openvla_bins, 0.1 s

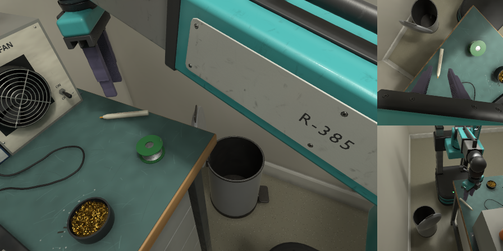R -170 -93 534, 11 70 70, 1 71 -71, 45. Camera 1192, -11 -70 -70

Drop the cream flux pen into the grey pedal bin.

128 129 129 128 128 128 68
